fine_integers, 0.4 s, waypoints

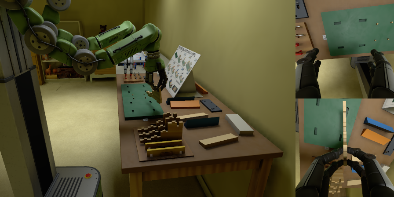R 586 -23 929, 13 5 -99, 90 42 14, 2, tips 18 -8 146, 18 10 146, -18 10 146, -18 -8 146. L 423 360 927, 0 0 -100, 1 -100 0, 126, tips 18 74 147, 18 -74 147, -18 -74 147, -18 74 147. Base. Camera 523 -980 1259, 2 93 -37, 100 -2 0
58642,-2340,92933,16369,25718,1679,194,1848,-751,14560,1842,1044,14582,-1842,974,14580,-1842,-820,14574,42258,35951,92701,31411,215,-77,12610,1842,7400,14657,1842,-7408,14653,-1842,-7408,14653,-1842,7407,14654,0,0,0

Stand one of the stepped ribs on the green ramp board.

56175,-334,89912,19873,22907,1831,0,1846,2252,12558,1842,-3313,11244,-1842,-3266,11249,-1842,3383,11271,42209,35978,92717,31418,215,-70,12610,1842,7400,14657,1842,-7408,14653,-1842,-7408,14653,-1842,7407,14654,-1,0,1
